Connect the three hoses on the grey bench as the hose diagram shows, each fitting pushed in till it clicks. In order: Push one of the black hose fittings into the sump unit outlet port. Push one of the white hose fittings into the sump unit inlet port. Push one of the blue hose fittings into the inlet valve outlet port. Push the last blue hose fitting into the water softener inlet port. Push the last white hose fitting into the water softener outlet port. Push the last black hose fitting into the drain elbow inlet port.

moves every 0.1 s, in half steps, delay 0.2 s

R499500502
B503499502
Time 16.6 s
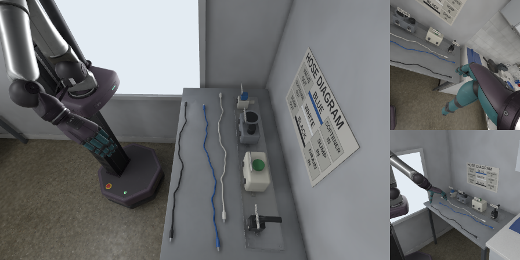C553 R420639343500600500594500467096t515488623i521606624m504606625r487607622l472604602e368544421

B511497506
B523494513
B535491519
R506502495 B545488525
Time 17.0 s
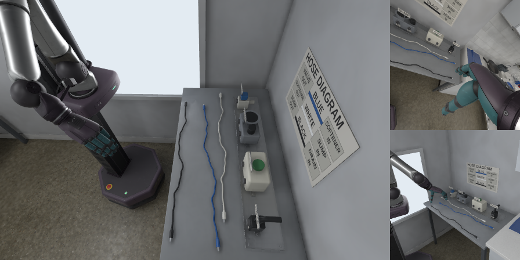C553 R422639343500600500595500468096t515488623i521606624m504606625r487607622l472604602e370544421

B554485530
B561484534
B565484537
B567484538
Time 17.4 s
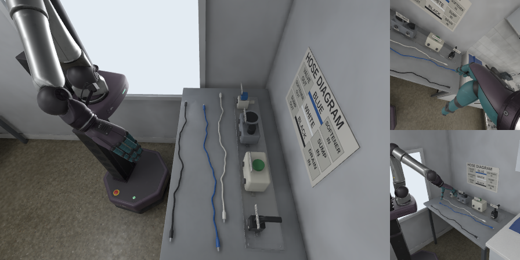C553 R446639337500600500597500475096t515488623i521606624m504606625r487607622l472604602e385544412

B568483538
B566483537
B562484535
B555486531
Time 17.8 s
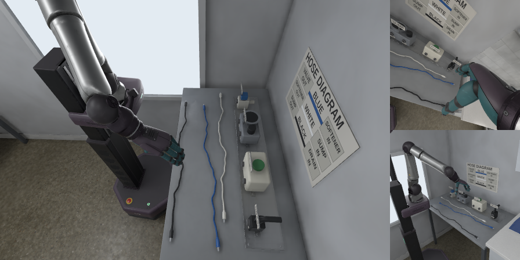C553 R481639332500600500599500485096t515488623i521606624m504606625r487607622l472604602e412544401

B547488527
B537490521
B526493515
B514496508
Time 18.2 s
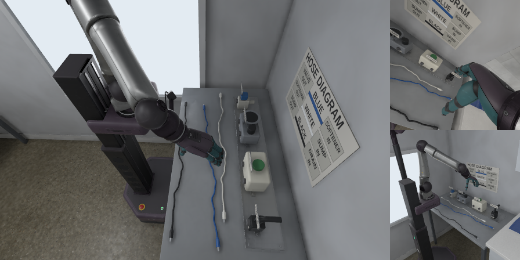C553 R508640331500600500600500494096t515488623i521606624m504606625r487607622l472604602e435544393

hold
hold
hold
hold
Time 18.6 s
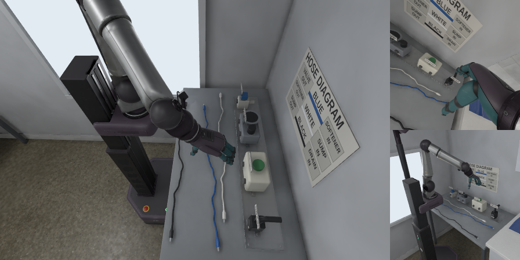C553 R514639332500600500600500496096t515488623i521606624m504606625r487607622l472604602e442544391

hold
hold
hold
hold
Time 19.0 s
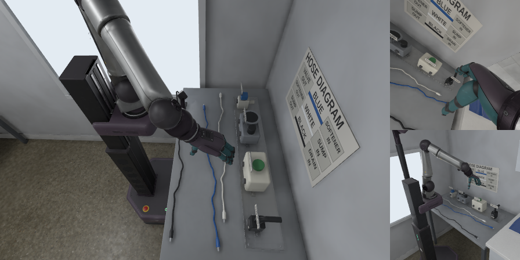C553 R514639332500600500600500496096t515488623i521606624m504606625r487607622l472604602e442544391

hold
Re494500495
hold
Re486500489
hold
Re481502485
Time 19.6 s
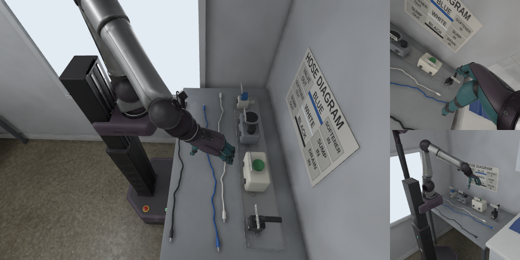C553 R514639332500600500600500496096t515488623i521606624m504606625r487607622l472604602e441544391

hold
Re478502486
Re479502484
Re476504482
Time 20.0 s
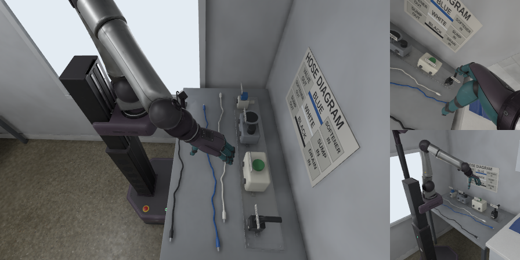C553 R514639332500600500600500496096t515488623i521606624m504606625r487607622l472604602e439544389

Re476504482
Rt500501500i500499500m500499500r500499500l500499500e475504480
R499502507t500512501i500488501m500488500r500488500l500491505
R499508517t500511501i500487501l500492504
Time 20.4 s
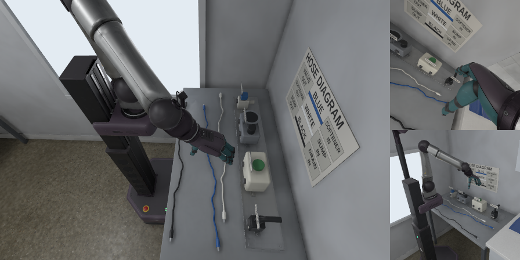C553 R514639332500600500600500496096t515488623i521606624m504606625r487607622l472604602e436544387

R498522542t500514501i500487501m500488500r500489500
R500536568t500513500i500488500m500488500r500488500l501490504
R499552596t500513500i500489500m500488500r500488500l500487502
R499562613t500505500i500491500m500488500r500488500l500491501
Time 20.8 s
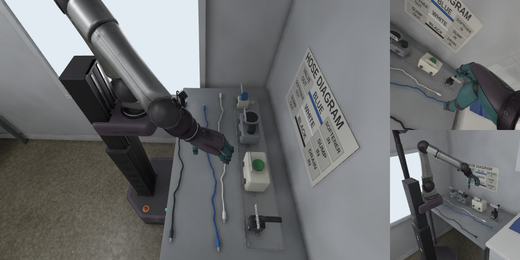C553 R514640334500600500600500496079t515500624i521592626m504594625r487595622l472595607e434545386

R500568624t500512500i500496500m500497500r500494500
R499572628t500504500i500497500m500496500r500497500l500499500
R498572630t501513499i500493499m500497499l500499500
R498572630t502523495i500485498m500490499
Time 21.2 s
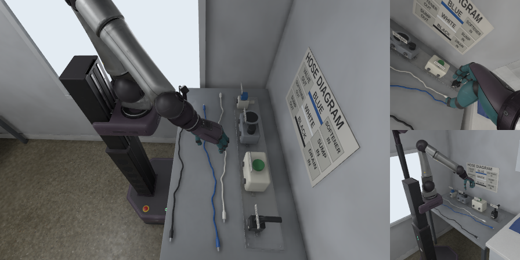C553 R515649350500600500600500496054t515512625i521580626m504581625r488581622l473583609e436543394

R497564614t500497500i500501500m500499500
R495550588m500502501
R497536563
R498528549m500502500e494504455
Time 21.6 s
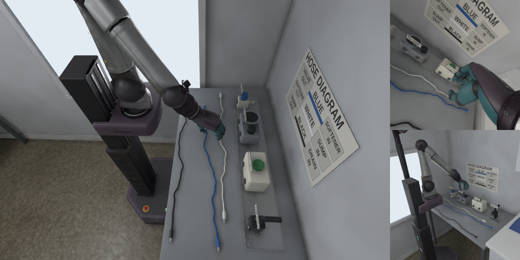C553 R515660370500600500600500496028t516530622i521570625m504575625r488580622l473582609e437543398

R497528543502500501500e489510426
R494530544e472528360
R497530553e470554300
R500534568501500498500e498580274
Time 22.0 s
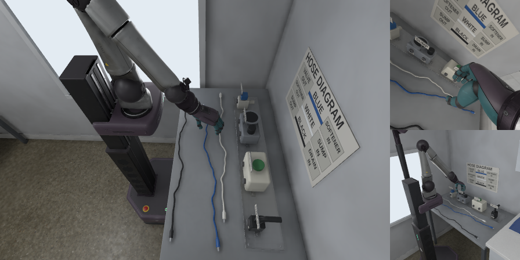C553 R515666379500600500600500496049t515515624i521579625m504579625r488580622l473582609e436544391

R504540584e551594294
R503554604
R504564619
R502570628e720604435
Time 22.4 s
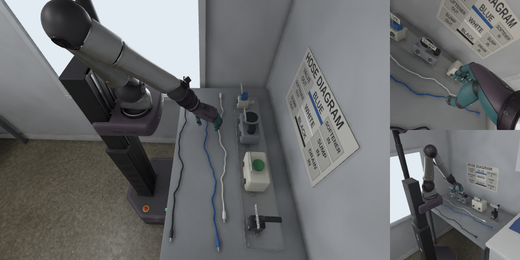C553 R514672389499600501600501496050t515515624i521579625m504579625r488580622l473582609e435553360

R501572632e739608482
R500572631e742612528
R498572633e733612569
R498572633e713612601
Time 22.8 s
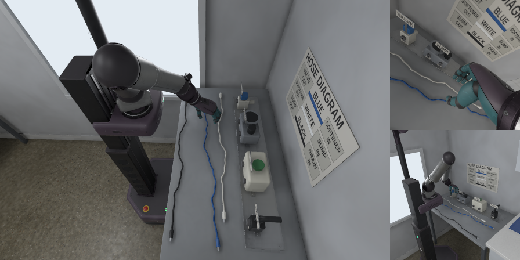C553 R515682407499600501600501495050t515515624i521579625m504579625r488580622l473582609e465569345

R496572633e687614624
R490572631
R482572631501500498500
R469570628e607608656
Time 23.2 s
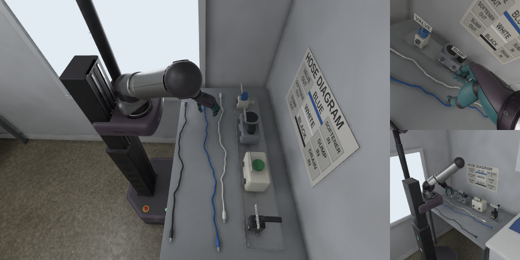C553 R515693428499600501600501495050t515515624i521579625m504579625r488580622l473582609e499587358

R456568625e585608662
R441564619e564604663
R426560612e544600665
R407554600e526596662
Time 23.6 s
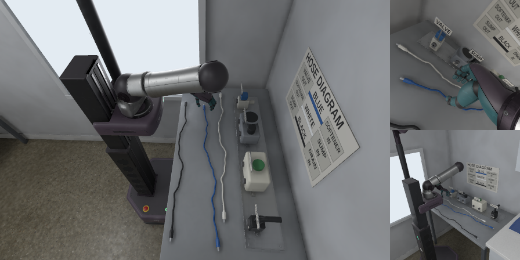C553 R512704448500600501600500495050t515515624i521579625m504579625r488580622l473582609e518603381

R395550590
R390552584
R395558580
R414570578
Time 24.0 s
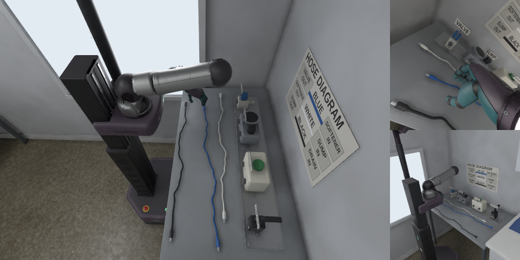C553 R499713465500600501600500495050t515515624i521579625m504579625r488580622l473582609e524619407

R438576573e470586604
R463568557e475566572
R481550541e480548545
R490530523
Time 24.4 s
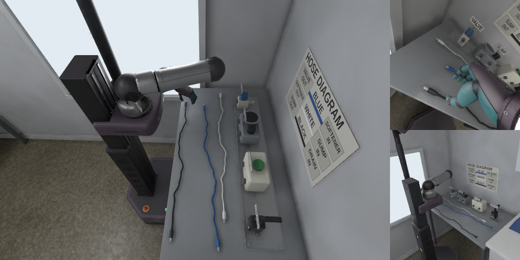C553 R485724478500600501600500495050t515515624i521579625m504579625r488580622l473582609e520632429

hold
hold
hold
hold
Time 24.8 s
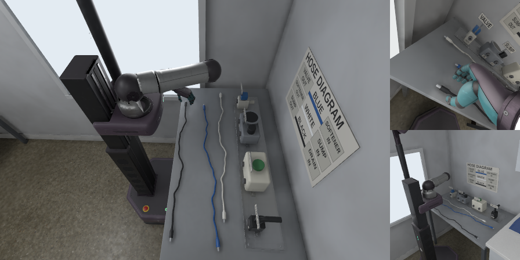C553 R483730483500600501600500495050t515515624i521579625m504579625r488580622l473582609e518638435

hold
hold
R497496498
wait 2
R497498498
hold
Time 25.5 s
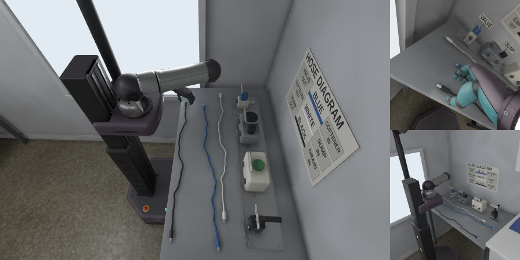C553 R483730483500600502600500495050t515515624i521579625m504579625r488580622l473582609e517638435

hold
R497510498t500506500i500495500m500495500r500495500l500495500
R495522496
R494536498i500495500m500495500r500495500
R494544498t500504500i500495500m500495500r500495500l500495500
R497544498t500504500i500495500m500495500r500495500
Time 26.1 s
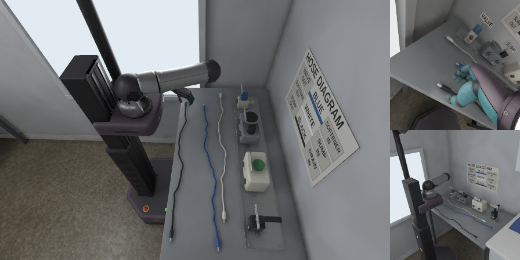C553 R482732483500600501600500495041t515519624i521575625m504575625r488576622l473577609e517639435

R497538498t500504500i500495500m500495500r500495500l500495500
R498524499t500504500i500495500m500495500r500495500l500495500
Rt500504500i500495500m500495500r500495500l500495500
Rt500504500i500495500m500495500r500495500l500495500
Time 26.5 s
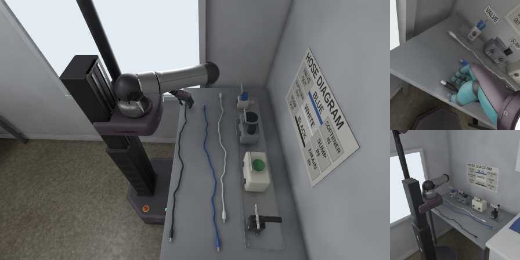C553 R482739483500600502600500495031t515523624i521569625m504569625r488570622l472572609e516643437

Rt500505500i500494500m500495500r500495500l500495500
Rt500506500i500494500m500495500r500495500l500495500
Rt500506500i500494500m500495500r500495500l500495500
Rt500507500i500494500m500495500r500494500l500495500
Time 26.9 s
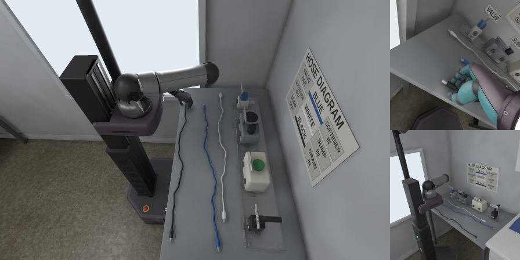C553 R482739483500600502600500495022t515526625i521563626m504563625r488564622l472566609e516644437

Rt500508499i500494500m500495500r500494500l500495500
Rt500509499i500494500m500495500r500494500l500494500
Rt500505499i500499499m500495500r500494500l500494500
Rt500506499i500496499m500499500r500493500l500493500
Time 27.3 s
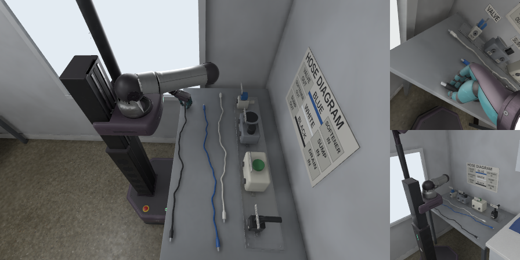C553 R482739483499600502600501495014t515528625i521557626m504557626r488557622l472559609e516643437

Rt502520494i499489496m500495498r500494500l500494500
Rt503534487i499482493m500492496
Rt505542481i498477490m501490495
Rr501493497
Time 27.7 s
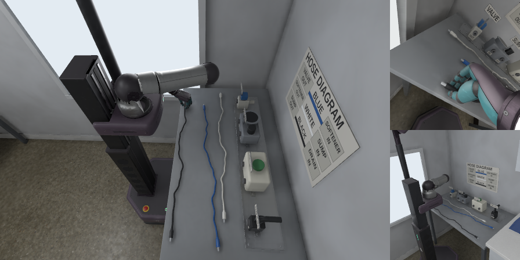C553 R482739483500600502600501495011t515529625i521556626m504555626r487551623l472552610e516643437

Rt505541481m501490495l501499500
Ri497477490
R498504496t505542481m500489495r502493497l500499500
hold
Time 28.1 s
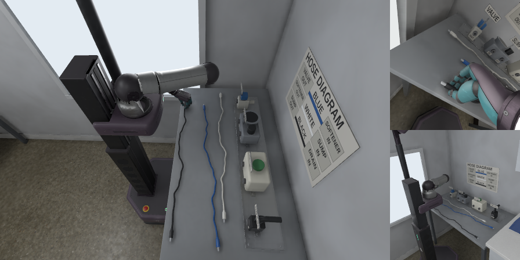C553 R482739483500600502600500495009t515530625i522555626m504554625r487550623l472550609e516643437

Ri497476489
R498502496
R500492497
R502480497500502500500
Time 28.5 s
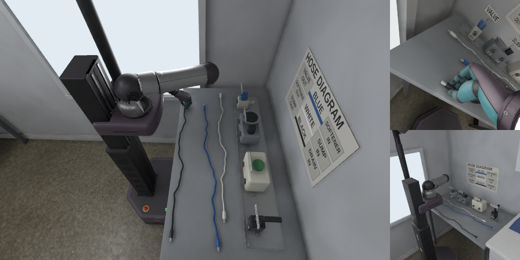C553 R482739483500600502600500495009t516530625i522555627m503553626r488549622l472549609e516643437

R521462493500512500500e513482477
R541448489500522500500t504543480i496474488m502489494e519472462
R567452486500534500500e523478447
R583466484500542500500e523480444
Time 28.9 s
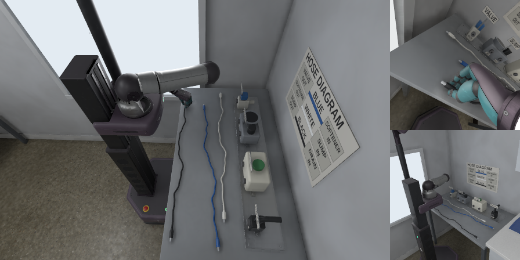C553 R483736483500600502600500493009t516531625i523556627m503553626r488549622l472549609e516642436

R593480481500548500500e519490446
R599484480500550500500e515490451
R600486481501552498500e514494453
R599486480501550498500e511496456
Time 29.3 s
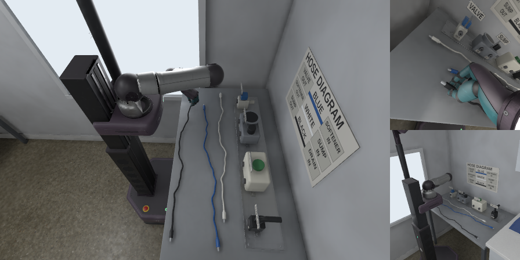C553 R496731481500600502596500471009t516531625i522556627m505554626r488549623l472549609e520639428

R597488479501550498500e510500457
R595488475500550500500
R592490470500550500500
R588490462500550500500
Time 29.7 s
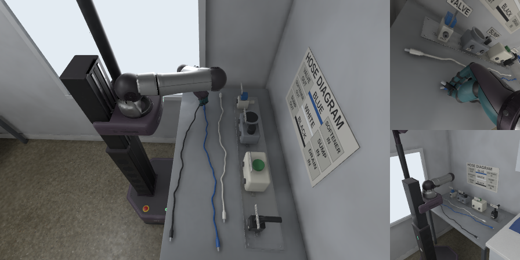C553 R512729478501600502584500446009t516531625i522556627m505554626r488549623l472549609e522638421

R581490451498550499500
R572492442498552499500
R562492429501552498500e506508444
R553496415501550498500
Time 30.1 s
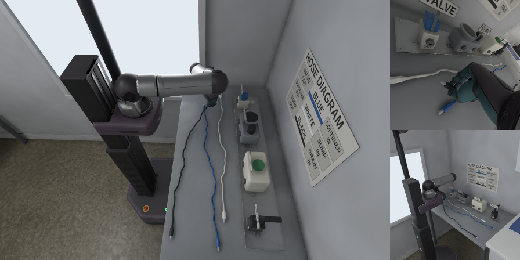C553 R526728472501600501567500425009t516531625i522556627m505554626r488549623l472549609e523638414

R541498395501550498500e505492425
R530500379500550500500e503476421
R516502368500548500500
R505504360500546500500
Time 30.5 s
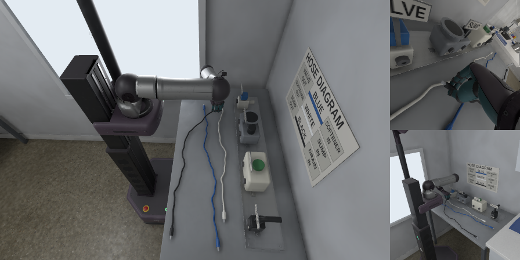C553 R535727459502600501544500410009t516531625i522556627m505554626r488549622l472549609e524638405

R500506353500544500500
R497506354500542500500
R496506361500540500500e476492390
R494504374499536502500e473494401
